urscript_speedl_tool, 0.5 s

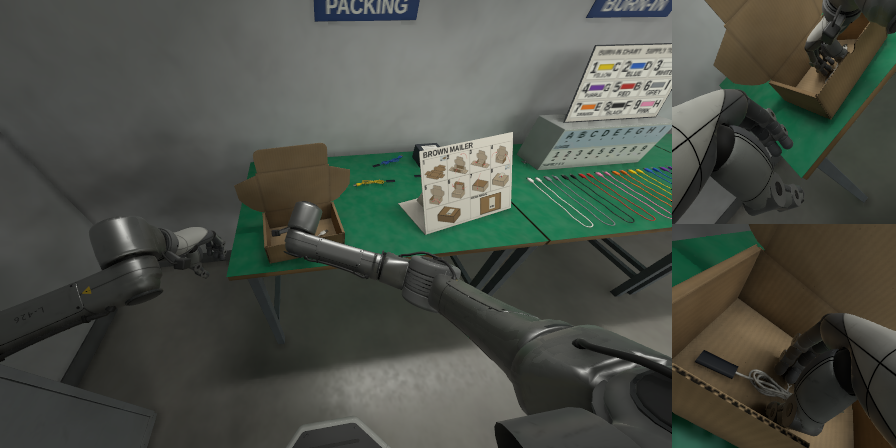R -121 649 567, 0 100 0, -24 0 97, 31, tips 15 29 134, 25 77 136, 7 75 135, -11 76 131. L -318 518 370, 0 100 0, -21 0 -98, 43, tips 14 -21 135, 25 -80 136, 6 -80 136, -12 -81 132. Base. Head -8 45. Camera 1471, 0 71 71, 100 0 0

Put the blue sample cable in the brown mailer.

speedl(in_tool([-0.004, -0.002, -0.179, 0.00, 0.00, -0.01]), a=5) # right
rq_move(176) # right
set_thumb([-0.001, -0.012, 0.003]) # right
set_index([0.000, -0.002, 0.000]) # right
set_middle([-0.002, 0.002, 0.001]) # right
set_ring([0.000, 0.000, 0.000]) # right
speedl(in_tool([0.000, 0.000, 0.000, 0.00, 0.00, 0.00]), a=5) # left
rq_move(149) # left
set_thumb([0.000, 0.000, 0.000]) # left
set_index([0.000, 0.000, 0.000]) # left
set_middle([0.000, 0.000, 0.000]) # left
set_ring([0.000, 0.000, 0.000]) # left
set_base([0.000, 0.000, 0.000])
set_head([0.00, 0.00])
